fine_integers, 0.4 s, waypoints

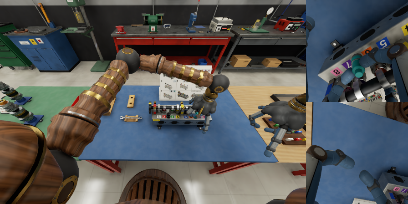R 457 -498 198, 0 0 -100, 34 94 0, 20, tips 0 -20 163, 146 0 157, 0 20 163, -146 0 157. L 543 -207 120, 7 2 -100, -33 94 0, 18, tips 0 20 163, 112 0 178, 0 -18 162, -112 0 179. Base. Head 10 48. Camera 113 9 689, 65 12 -75, 18 -98 0
45715,-49844,19754,-5454,-30927,-15,2035,0,-1991,16322,14602,2,15741,43,2004,16290,-14610,-2,15743,54300,-20679,11974,-5095,30223,132,1820,0,1991,16257,11240,-3,17849,23,-1789,16234,-11211,-14,17854,0,0,0,1762,8409

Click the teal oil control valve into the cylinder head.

45667,-49806,19700,-5378,-31002,-5,2089,0,-1996,16319,14553,1,15753,34,2017,16287,-14686,-2,15732,54300,-20679,12374,-5090,30315,63,451,0,1832,16095,12648,-3,17150,28,-1610,16065,-12645,-14,17135,-28,16,5,1756,8409
